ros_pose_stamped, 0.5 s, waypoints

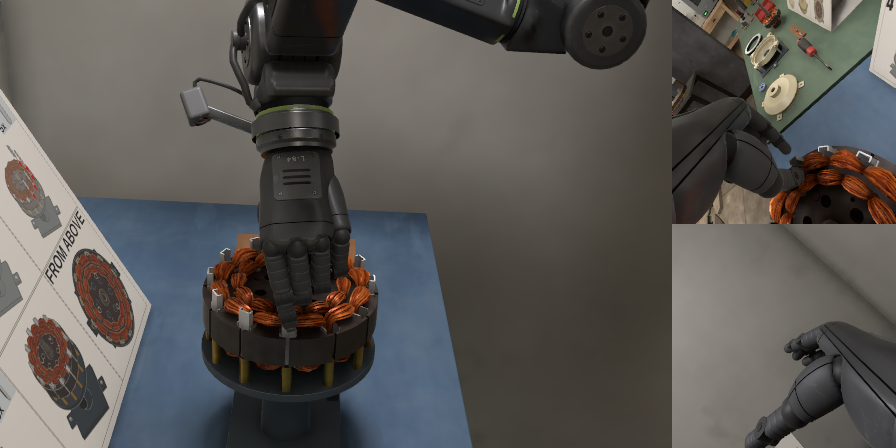R 587 -84 389, 58 81 12, 81 -58 5, 81, tips 13 -10 103, 18 89 104, 3 90 105, -11 90 102, -24 88 86. L 419 281 178, -8 -2 -100, 14 -99 1, 9, tips 13 -25 104, 13 -55 105, 6 -36 58, -9 -34 52, -18 -34 46. Base. Camera 363 899 572, 3 -89 -46, -100 -7 6
right_pose: {position: {x: 0.5870, y: -0.0839, z: 0.3894}, orientation: {x: -0.582, y: -0.319, z: -0.674, w: 0.325}}
right_gripper: {position: 0.0806}
right_thumb: {thumb_x: 0.0125, thumb_y: -0.0104, thumb_z: 0.1033}
right_index: {index_x: 0.0178, index_y: 0.0890, index_z: 0.1043}
right_middle: {middle_x: 0.0033, middle_y: 0.0896, middle_z: 0.1053}
right_ring: {ring_x: -0.0106, ring_y: 0.0899, ring_z: 0.1022}
right_little: {little_x: -0.0236, little_y: 0.0879, little_z: 0.0858}
left_pose: {position: {x: 0.4192, y: 0.2805, z: 0.1778}, orientation: {x: 0.997, y: 0.068, z: -0.042, w: 0.006}}
left_gripper: {position: 0.0086}
left_thumb: {thumb_x: 0.0125, thumb_y: -0.0246, thumb_z: 0.1043}
left_index: {index_x: 0.0126, index_y: -0.0551, index_z: 0.1051}
left_middle: {middle_x: 0.0056, middle_y: -0.0364, middle_z: 0.0584}
left_ring: {ring_x: -0.0087, ring_y: -0.0339, ring_z: 0.0518}
left_little: {little_x: -0.0183, little_y: -0.0341, little_z: 0.0457}
base: {forward: 0.0000, left: 0.0000, turn_left: 0.000}

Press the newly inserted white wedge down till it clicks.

right_pose: {position: {x: 0.5874, y: -0.0839, z: 0.3893}, orientation: {x: -0.579, y: -0.318, z: -0.676, w: 0.326}}
left_pose: {position: {x: 0.4161, y: 0.2964, z: 0.1818}, orientation: {x: 0.997, y: 0.069, z: -0.039, w: 0.009}}
left_gripper: {position: 0.0109}
left_thumb: {thumb_x: 0.0125, thumb_y: -0.0223, thumb_z: 0.1046}
left_index: {index_x: 0.0126, index_y: -0.0562, index_z: 0.1051}
left_middle: {middle_x: 0.0056, middle_y: -0.0364, middle_z: 0.0624}
left_ring: {ring_x: -0.0087, ring_y: -0.0333, ring_z: 0.0556}
left_little: {little_x: -0.0174, little_y: -0.0321, little_z: 0.0489}
base: {forward: -0.0002, left: -0.0001, turn_left: 0.000}
